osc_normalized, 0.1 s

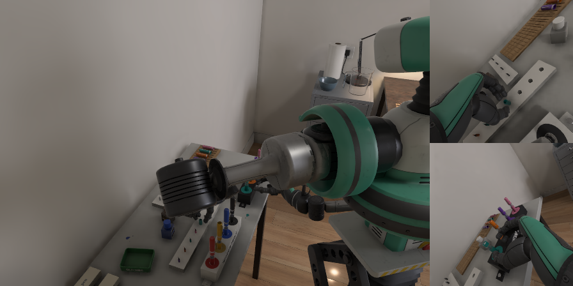R 392 202 74, 44 87 -21, 89 -45 1, 26, tips 15 26 124, 24 67 125, 6 67 125, -10 40 66, -22 39 59. L 307 428 50, -1 -1 -100, -76 -65 1, 19, tips 15 -30 124, 24 -65 126, 7 -64 125, -10 -40 66, -22 -39 60. Base. Camera -469 573 840, 82 -20 -54, -24 -97 0

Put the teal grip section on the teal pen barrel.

[0.023, 0.043, 0.000, 0.000, 0.000, 0.000, 0.47, 0.000, 0.000, 0.000, 0.000, 0.000, 0.000, 0.000, 0.000, 0.000, 0.000, 0.000, 0.000, 0.000, 0.000, 0.000, 0.002, 0.004, -0.019, 0.000, 0.000, 0.000, 0.60, 0.000, 0.000, 0.000, 0.000, 0.000, 0.000, 0.000, 0.000, 0.000, 0.000, 0.000, 0.000, 0.000, 0.000, 0.000, 0.000, 0.000, 0.000]
